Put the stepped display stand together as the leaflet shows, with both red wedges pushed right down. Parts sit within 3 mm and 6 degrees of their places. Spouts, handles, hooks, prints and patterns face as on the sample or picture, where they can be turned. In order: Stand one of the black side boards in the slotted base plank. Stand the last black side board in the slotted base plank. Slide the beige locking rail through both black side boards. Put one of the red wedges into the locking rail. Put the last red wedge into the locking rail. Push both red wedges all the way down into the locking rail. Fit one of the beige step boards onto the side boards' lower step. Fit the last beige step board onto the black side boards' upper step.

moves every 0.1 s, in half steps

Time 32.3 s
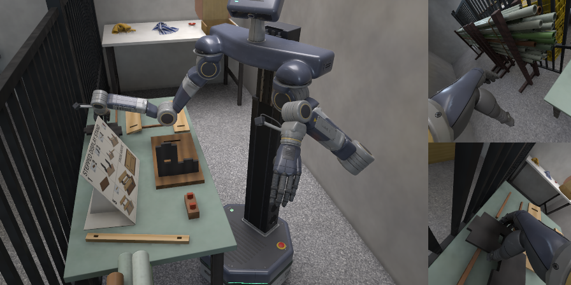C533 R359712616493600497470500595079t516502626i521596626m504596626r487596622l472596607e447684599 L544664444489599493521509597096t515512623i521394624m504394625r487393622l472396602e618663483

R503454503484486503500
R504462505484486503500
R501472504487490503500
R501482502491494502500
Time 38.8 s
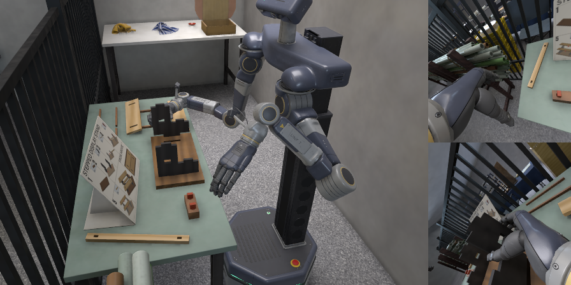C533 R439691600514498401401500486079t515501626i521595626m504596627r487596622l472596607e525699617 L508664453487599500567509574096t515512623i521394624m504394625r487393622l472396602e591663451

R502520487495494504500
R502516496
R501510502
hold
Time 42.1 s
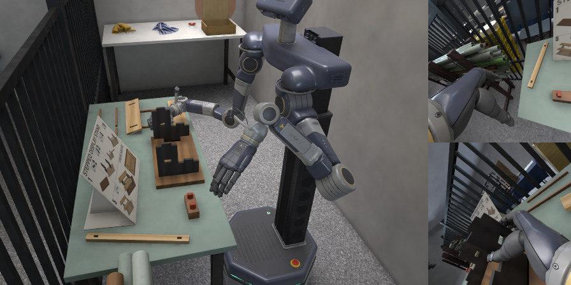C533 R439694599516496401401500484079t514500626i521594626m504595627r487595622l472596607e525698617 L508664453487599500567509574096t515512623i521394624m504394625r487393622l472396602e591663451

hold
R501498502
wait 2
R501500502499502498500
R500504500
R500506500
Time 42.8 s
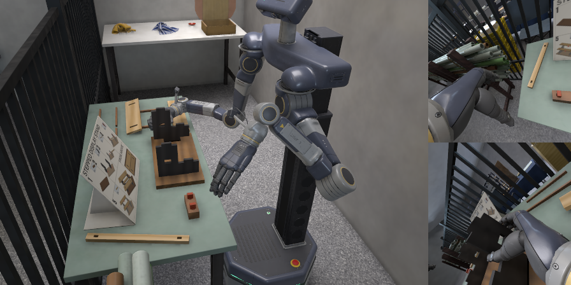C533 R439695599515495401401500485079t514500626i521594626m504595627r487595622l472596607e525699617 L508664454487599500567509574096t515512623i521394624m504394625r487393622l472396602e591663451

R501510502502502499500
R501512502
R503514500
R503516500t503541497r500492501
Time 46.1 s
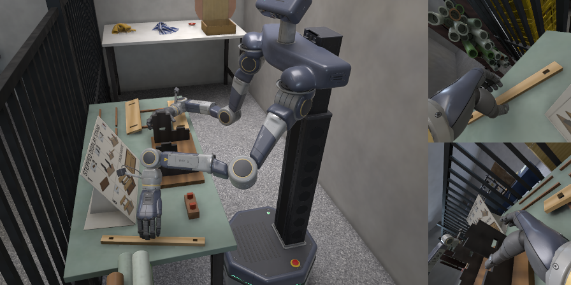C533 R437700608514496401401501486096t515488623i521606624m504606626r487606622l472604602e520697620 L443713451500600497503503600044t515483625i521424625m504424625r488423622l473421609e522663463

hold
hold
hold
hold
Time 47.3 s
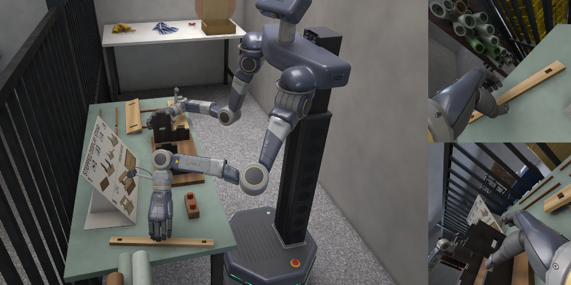C533 R437700608514496401401501486096t515488623i521606624m504606626r487606622l472604602e520697620 L454713448499600497504503600044t515483625i521424625m504424625r488423622l473421609e531667460

L569500488e558518478
L553498491
L533498495
L517500498
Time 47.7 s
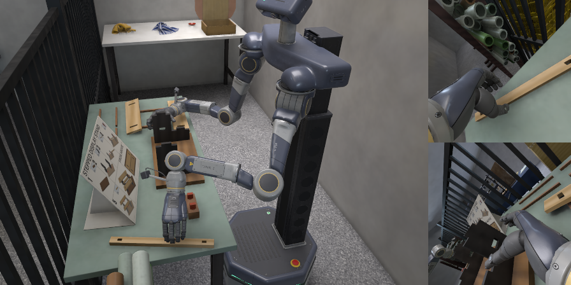C533 R437700608514496401401501486096t515488623i521606624m504606626r487606622l472604602e520697620 L464713447499600497504503600044t515483625i521424625m504424625r488423622l473421609e541670456

hold
hold
hold
hold
hold
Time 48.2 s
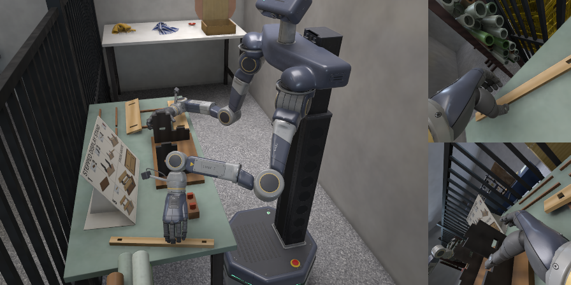C533 R437700608514496401401501486096t515488623i521606624m504606626r487606622l472604602e520697620 L464713447500600498504503600044t515483625i521424625m504424625r488423622l473421609e542671456

L503496500
hold
hold
hold
L501508502
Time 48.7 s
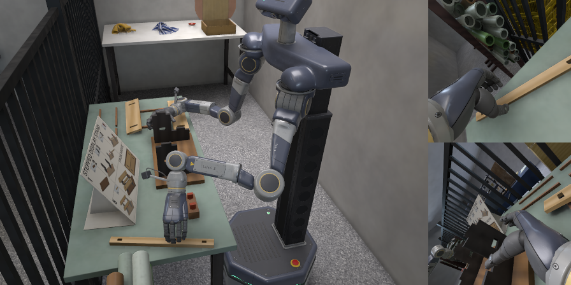C533 R437700608514496401401501486096t515488623i521606624m504606626r487606622l472604602e520697620 L464713447500600498504503600044t515483625i521424625m504424625r488423622l473421609e542671456

L501516502
L501528502
L502534499499500498500
L502534499
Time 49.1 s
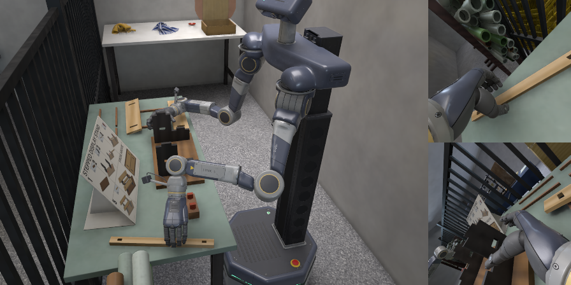C533 R437700608514496401401501486096t515488623i521606624m504606626r487606622l472604602e520697620 L464718446500600497503503600044t515483625i521424625m504424625r488423622l473421609e542673458

L501530502
L501520502
L501512502
Le500496497
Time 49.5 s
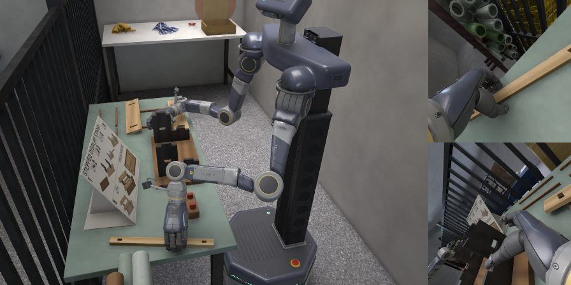C533 R437700608514496401401501486096t515488623i521606624m504606626r487606622l472604602e520697620 L464723447500600497504503600044t515483625i521424625m504424625r488423622l473421609e542674459

hold
hold
L503502500500500500500t500495500i500504500m500503500r500504500l500504500
Lt500488500i500512500m500511500r500512500l500512500
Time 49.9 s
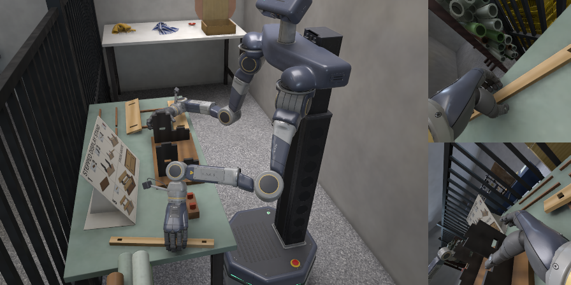C533 R437700608514496401401501486096t515488623i521606624m504606626r487606622l472604602e520697620 L464723447500600497504503600043t515482625i521424625m504424625r488424622l473422609e542674459

Lm500511500r500512500l500512500
Lt500488500i500510500m500511500r500511500l500510500
L502502499t501490497i500504498m500501499r500504500l500504500
Lt503476491i499510496m500503498
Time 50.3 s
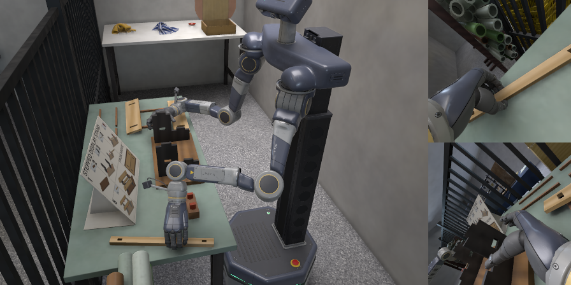C533 R437700608514496401401501486096t515488623i521606624m504606626r487606622l472604602e520697620 L464723447500600497504503600023t515474625i521436625m504435625r487436622l472435609e542674459

L502500499t505462482i499517493m500506496r500504498
L503492500t505463483i499520493m500508497r501507497
L506482500t504464483i500522492m500510496r501508497
L513464502500506500500t503463482i500525490m501512496l500502500
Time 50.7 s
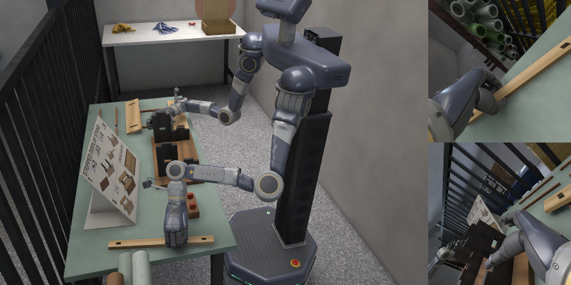C533 R437700608514496401401501486096t515488623i521606624m504606626r487606622l472604602e520697620 L464722447500600497504503600020t517469623i521434625m504434624r488436621l472435609e543674458

L522450504500512500500t502464482m501511496r500506498
L539440508500520500500t502465483i498523491r500505499e543490476
L553436512500528500500t501467485i497521492m500509497e559490473
L563434514500534500500t501469486i498520493m500508497e571490475
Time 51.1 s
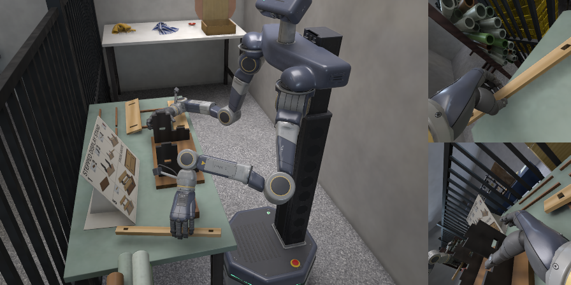C533 R437700608514496401401501486096t515488623i521606624m504606626r487606622l472604602e520697620 L472710448500600497518503598020t517469624i521434625m504435624r487437621l472437609e552672454

L565434517500536500500t500470487e577488478
L567434516500536500500t500472488i500519493e576484481
L567436519500538500500t499472489i499518494m500507498e578482485
L564440524500538500500t499473490e573482489
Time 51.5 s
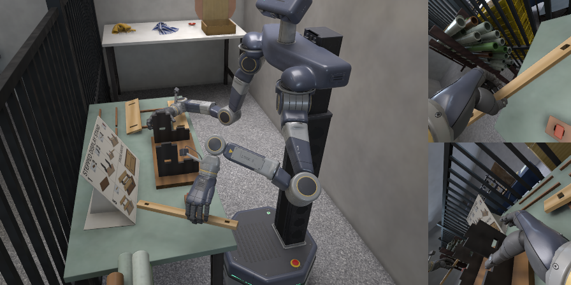C533 R437700608514496401401501486096t515488623i521606624m504606626r487606622l472604602e520697620 L486696452499600497545504589020t517470624i521434625m504435624r487437621l472437609e569669450

L556446531500538500500t499474490
L541458547502536499500t499474490i499517494
L524474561502536499500t499475490i499516495m501506498
L503492567500538500500t499475491i500515495
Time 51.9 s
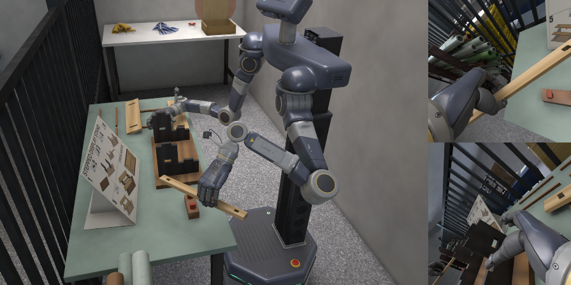C533 R437700608514496401401501486096t515488623i521606624m504606626r487606622l472604602e520697620 L495687461498600497568503573020t516471624i520435625m504436624r487437621l472437609e579667449

L482508564500538500500e489496496
L459520547502536499500i500516495
L440528526502536499500
L427534511501538502500
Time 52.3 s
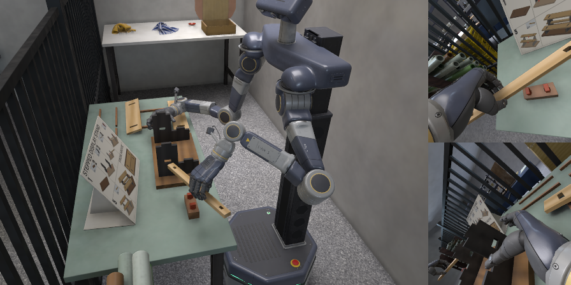C533 R437700608514496401401501486096t515488623i521606624m504606626r487606622l472604602e520697620 L487691472499600498586502552020t515471624i521436625m504436625r487437622l472437609e575666448

L419538504501538502500
L420536503501534502500e458492492
L426532506500530503500e455490491
L442526513500524503500e459492496
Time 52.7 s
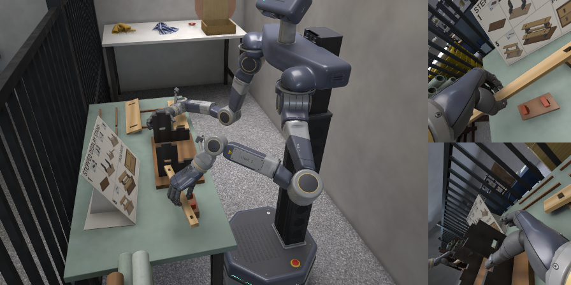C533 R437700608514496401401501486096t515488623i521606624m504606626r487606622l472604602e520697620 L472698473498600499595502530020t515471624i521436625m504436625r487437622l472437609e566665447

L459516517500516503500t499475491i500514495m500505498e466498501
L478506517501508502500
L492500518
hold
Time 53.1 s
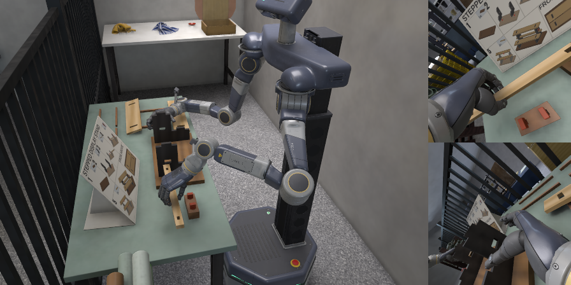C533 R437700608514496401401501486096t515488623i521606624m504606626r487606622l472604602e520697620 L464701477498600499598503520020t515471624i522436625m504436624r487437622l472437609e560664447

L501498504498500501500
hold
hold
L503498500503500500500
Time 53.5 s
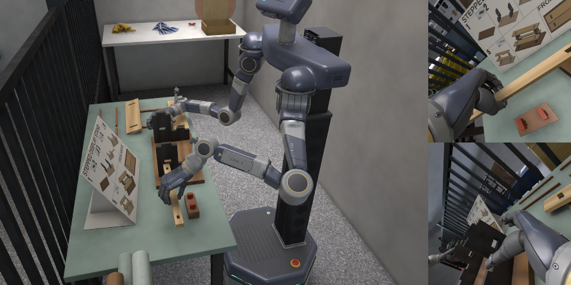C533 R437700608514496401401501486096t515488623i521606624m504606626r487606622l472604602e520697620 L463701477497600499598503519020t515471624i522436625m504436624r487437622l472437609e560665447

L501498502504502502500
L501498502504504502500
L503498503506504500500
L503498503506504500500
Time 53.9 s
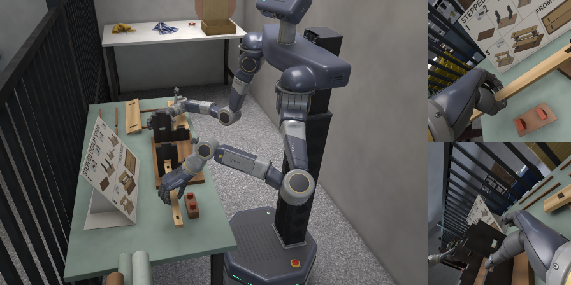C533 R437700608514496401401501486096t515488623i521606624m504606626r487606622l472604602e520697620 L463701478497600502598503517020t515471624i522436625m504436624r487437622l472437609e561665447

hold
hold
L501498504
L502498506
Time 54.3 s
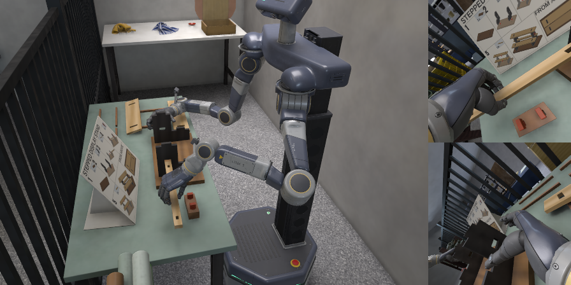C533 R437700608514496401401501486096t515488623i521606624m504606626r487606622l472604602e520697620 L463701478497600503599503516020t515471624i522436625m504436624r487437622l472437609e562665447

L501498507
L501498510501500502500
L499498511
L499498514
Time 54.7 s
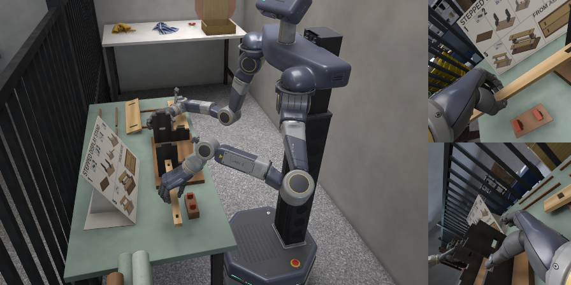C533 R437700608514496401401501486096t515488623i521606624m504606626r487606622l472604602e520697620 L463701480496600504599503516020t515471624i522436625m504436624r487437622l472437609e561666448

L499498514
L501498513
L501498510
L501498510
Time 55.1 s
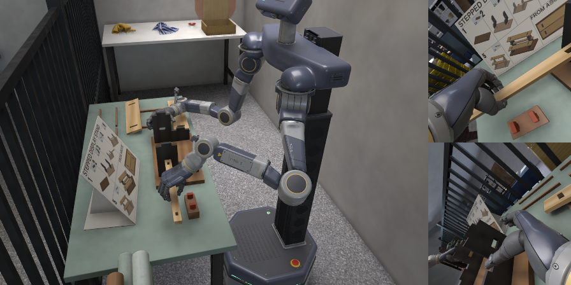C533 R437700608514496401401501486096t515488623i521606624m504606626r487606622l472604602e520697620 L463701482496600504599503516020t515471624i522436625m504436624r487437622l472437609e559666448

L499498508
L500498506
hold
hold
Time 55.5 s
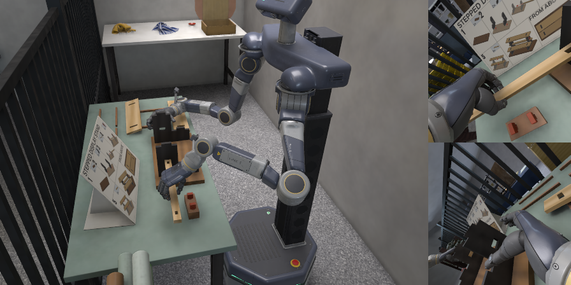C533 R437700608514496401401501486096t515488623i521606624m504606626r487606622l472604602e520697620 L462701484496600504599503516020t515471624i522436625m504436624r487437622l472437609e559666448

L501498504
L501498510
L499498520
L497498527
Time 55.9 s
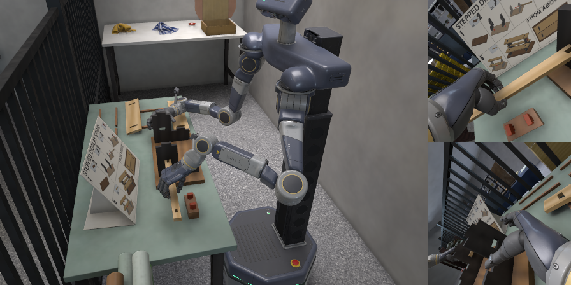C533 R437700608514496401401501486096t515488623i521606624m504606626r487606622l472604602e520697620 L462701486496600504599503516020t515471624i522436625m504436624r487437622l472437609e557667449

L495498536e471498504
L493498546
L491498553
L489498557
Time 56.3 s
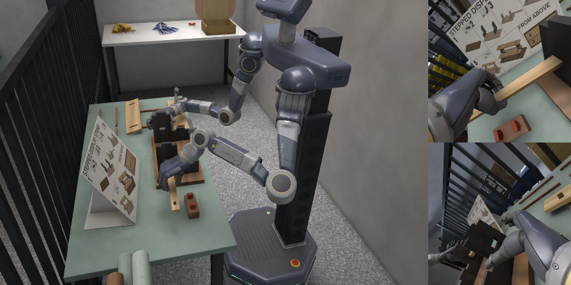C533 R437700608514496401401501486096t515488623i521606624m504606626r487606622l472604602e520697620 L460701497496600504599503516020t515471624i522436625m504436624r487437622l472437609e550667451

L490498559
L490498559
L490498559e453498520
L489498557
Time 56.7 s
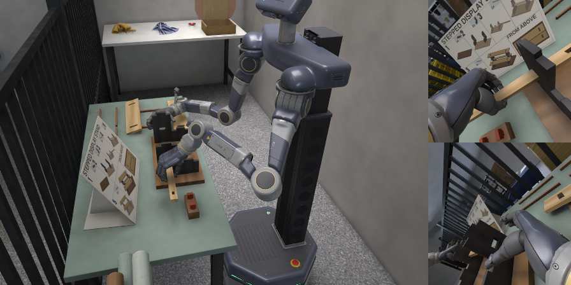C533 R437700608514496401401501486096t515488623i521606624m504606626r487606622l472604602e520697620 L457701509496600504599503516020t515471624i522436625m504436624r487437622l472437609e540669455

L491498556
L492498558
L491498553
L493498546e462496523
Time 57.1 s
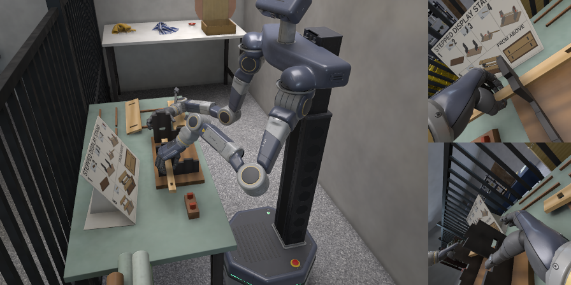C533 R437700608514496401401501486096t515488623i521606624m504606626r487606622l472604602e520697620 L455701520496600504599503516020t515471624i522436625m504436624r487437622l472437609e530669461

L495498534
L497498521
L501498510
Lt499475491i499514495r501506498
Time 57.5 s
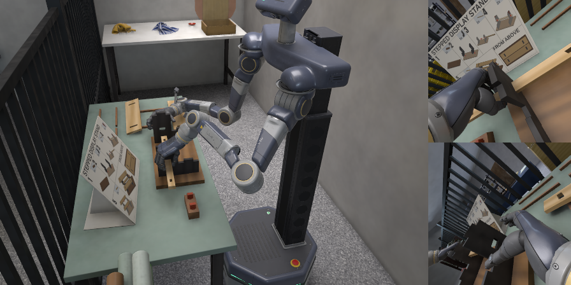C533 R437700608514496401401501486096t515488623i521606624m504606626r487606622l472604602e520697620 L454701525496600504599503516020t515471624i522436625m504436624r487437622l472437609e526668464

hold
hold
Lt499487496i499507498m500503499r500503499
L502496499t501500500i501500500m500500501r499500500
Lt500501500i500498500m500498500r500498500l500498500
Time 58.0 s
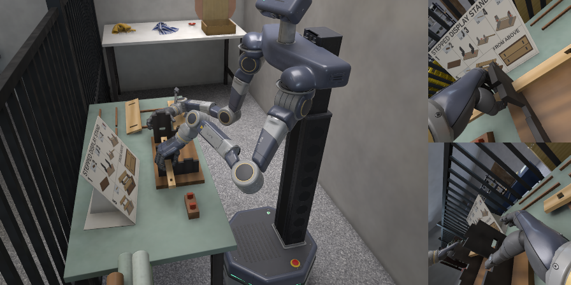C533 R437700608514496401401501486096t515488623i521606624m504606626r487606622l472604602e520697620 L454701525496600504599503516023t515473624i521435625m504435625r487436622l472437609e526668464

L503496500t500502500i501497500m500497500r500497500l500497500
L503490500t499503500i500496500m500496500r500496500l500495500
L503478500t500508500i500492500m500492500r500491500l500489500
L502460499t500509500i500492500m500492500r500489500l500487500
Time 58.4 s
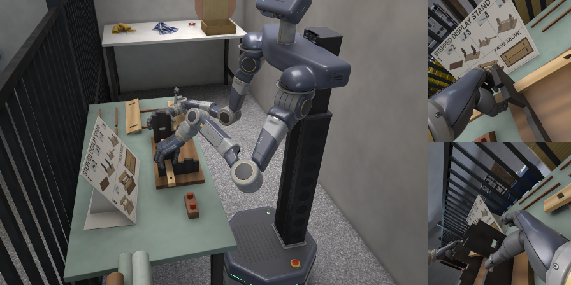C533 R437700608514496401401501486096t515488623i521606624m504606626r487606622l472604602e520697620 L454698525496600504599503516034t515478624i522429625m504429625r487429622l472428609e526668464

L502442499m500493500r500492500
L501424502t500503500e466458498
L501412502499500498500i499499500e459448499
L501408507499498498500e456448507
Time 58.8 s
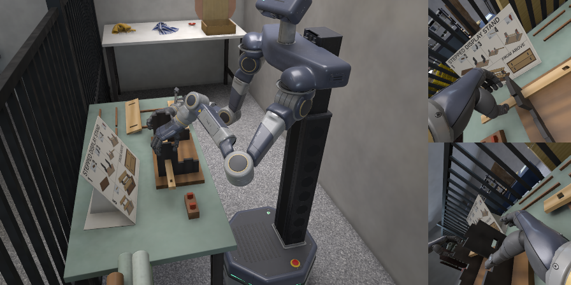C533 R437700608514496401401501486096t515488623i521606624m504606626r487606622l472604602e520697620 L454681526496600503599503517044t515483624i521425625m504424625r487424622l472421609e519660464

L499414517e455450515
L495434536499498498500i500499500
L490456559
L485478580499500498500
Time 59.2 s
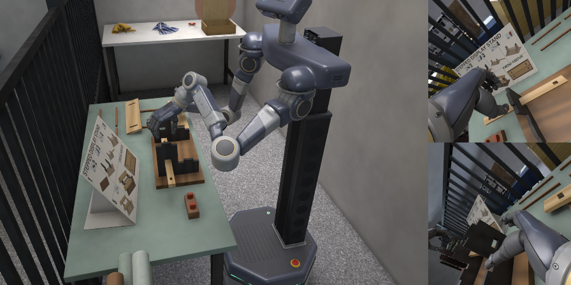C533 R437700608514496401401501486096t515488623i521606624m504606626r487606622l472604602e520697620 L452668535497600503598502518044t515483624i521424625m504424625r487424622l472421609e508650470

L484494591499500498500
L487512586499498498500e460486570
L490528570e473494558
L493552546500498500500e490514538
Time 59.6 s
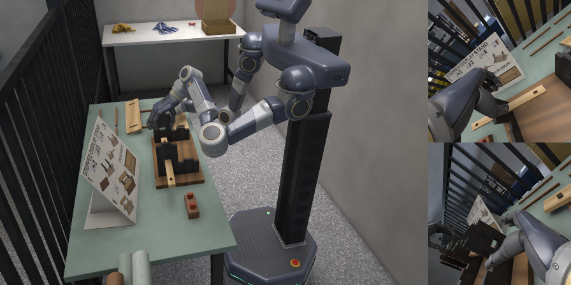C533 R437700608514496401401501486096t515488623i521606624m504606626r487606622l472604602e520697620 L449672553499600501598501519044t515483624i521424625m504424625r487424622l472421609e499647485

L495574525e505532517
L499582508500500500500
L503576500499500498500
L504558499
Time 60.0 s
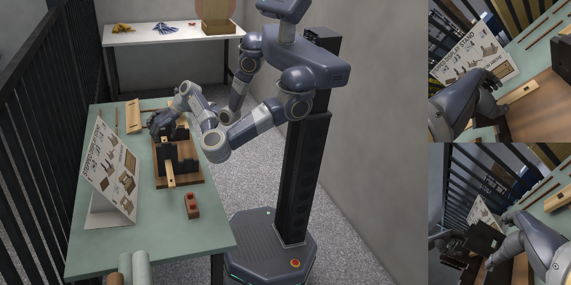C533 R437700608514496401401501486096t515488623i521606624m504606626r487606622l472604602e520697620 L448689555500600500598500519044t515483624i521424625m504424625r487424622l472421609e501655488

L503538500
L502518499
hold
hold
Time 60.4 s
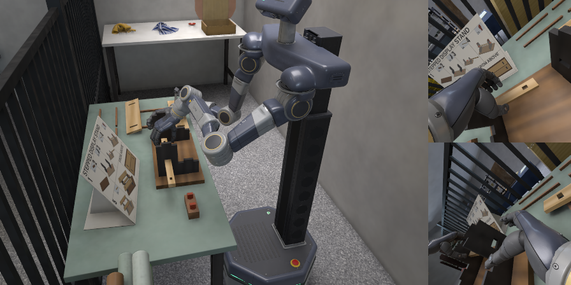C533 R437700608514496401401501486096t515488623i521606624m504606626r487606622l472604602e520697620 L448693555500600501598500519044t515483624i521424625m504424625r487424622l472421609e503658488

hold
hold
hold
hold
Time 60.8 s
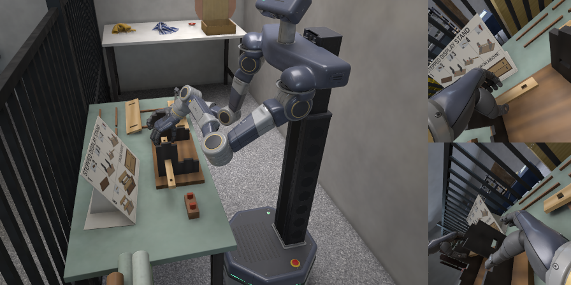C533 R437700608514496401401501486096t515488623i521606624m504606626r487606622l472604602e520697620 L448693555500600501598500519044t515483624i521424625m504424625r487424622l472421609e503658488

hold
hold
hold
L503506497500498500500
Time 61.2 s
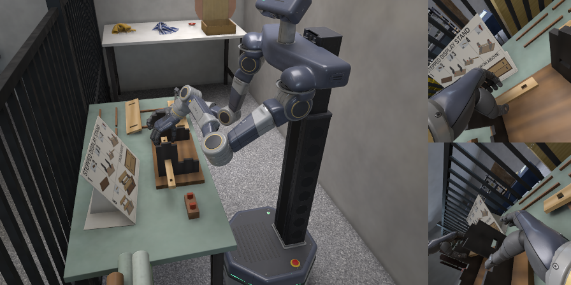C533 R437700608514496401401501486096t515488623i521606624m504606626r487606622l472604602e520697620 L448693555500600501598500519044t515483624i521424625m504424625r487424622l472421609e503658488

L503514497
L503524497
L502532496e506508498
L503534497498500501500
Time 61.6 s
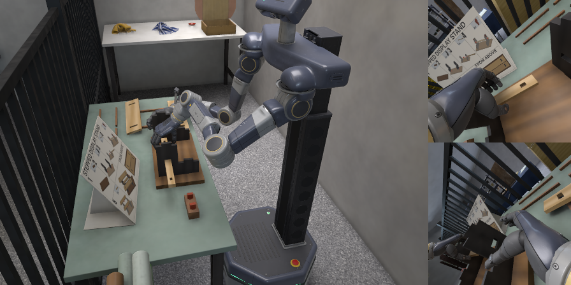C533 R437700608514496401401501486096t515488623i521606624m504606626r487606622l472604602e520697620 L448699555500600500598500520044t515483624i521424625m504424625r487424622l472421609e504660487

L503528497
L502518499
L502508499
hold
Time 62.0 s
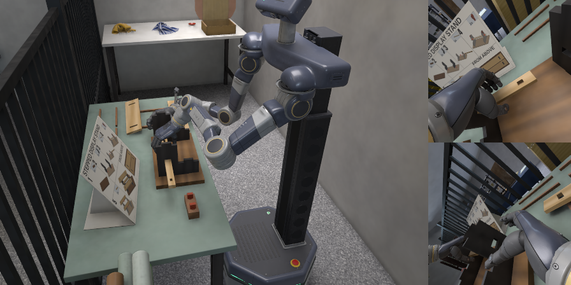C533 R437700608514496401401501486096t515488623i521606624m504606626r487606622l472604602e520697620 L448703555500600500598500520044t515483624i521424625m504424625r487424622l472421609e505661487

L503500497
hold
hold
hold
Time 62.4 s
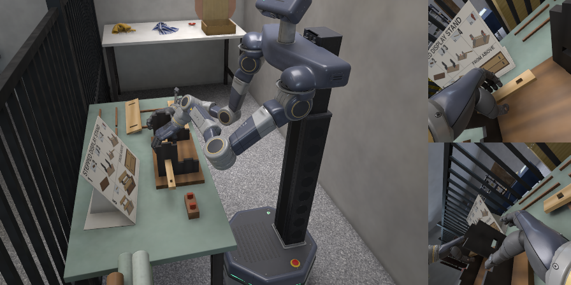C533 R437700608514496401401501486096t515488623i521606624m504606626r487606622l472604602e520697620 L448703554500600500598500520044t515483624i521424625m504424625r487424622l472421609e505661487

hold
Lt500492500i500507500m500507500r500508500l500508500
Lt500488500i500511500m500511500r500512500l500512500
Lt500488500i500511500m500511500r500512500l500512500
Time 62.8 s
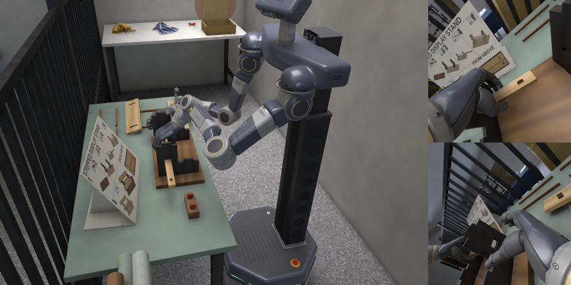C533 R437700608514496401401501486096t515488623i521606624m504606626r487606622l472604602e520697620 L448703554500600500598500520028t515475624i521431625m504432625r487432622l472430609e505661487

Lt500498499i500501500m500501500r500504500l500504500
Lt501485496i500507498m500503499r500503499l500504500
Lt503469488i499515495m500507497r501505498
Lt505459480i499522492m500511496r501506498
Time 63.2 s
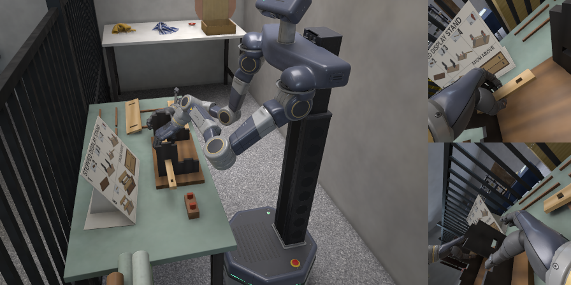C533 R437700608514496401401501486096t515488623i521606624m504606626r487606622l472604602e520697620 L448703554500600500598500520020t515469623i521434625m504434625r487434622l472435609e505661487

L503500500t505462481m501511496r501507498
Lt505462481i500523491m501513495l501501500
L503500503i500524491
L501498510t504464482i499523492
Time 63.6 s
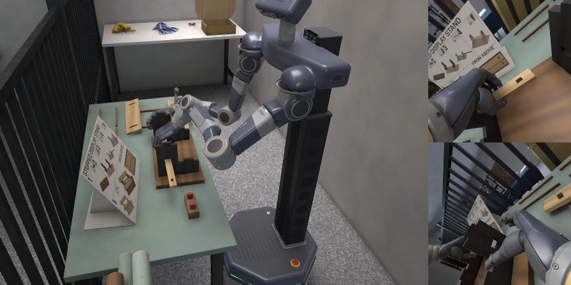C533 R437700608514496401401501486096t515488623i521606624m504606626r487606622l472604602e520697620 L448703555500600500598500520020t516469623i522434625m504434625r488434622l473436609e505661487

L499498517t503466483i498521492m500511496l500502500
L498498523t503468485i498520493r500506498
L497498530t503470487i500519494m500510497
L496498535498498501500t503471488i500518494
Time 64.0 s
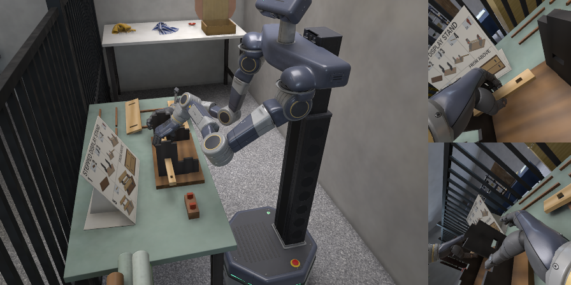C533 R437700608514496401401501486096t515488623i521606624m504606626r487606622l472604602e520697620 L447703560500600499598500520020t515469623i521434625m504434625r487434621l472437609e503661492

L496500538m501509497
L496498538500500500500t502473489i499517495r501505499e485486534
L495498534t502474490i499516495
L497498527t502475490i499515495m500508497
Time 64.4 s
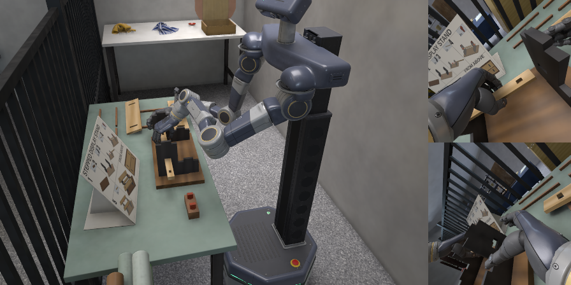C533 R437700608514496401401501486096t515488623i521606624m504606626r487606622l472604602e520697620 L445703568500600499598501520020t515469624i521434625m504434625r488434622l472437609e500659500

L497498518
L499498511t502476491i500514495
Lt502475490i500515495
Lt502474490
Lt503473489l499500500
Lt503472489i499516495
hold
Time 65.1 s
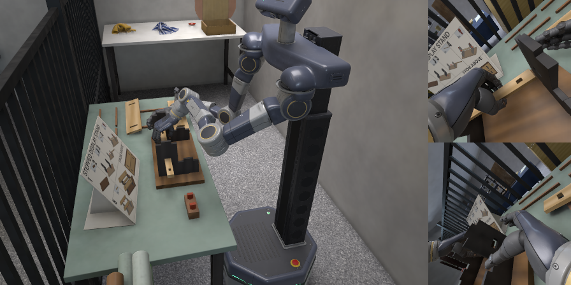C533 R437700608514496401401501486096t515488623i521606624m504606626r487606622l472604602e520697620 L445703571500600499598501520020t515470624i521434625m504434625r488434622l472436610e499658502

hold
L503498500l500501500
hold
L501498504
L502498509
L502498511
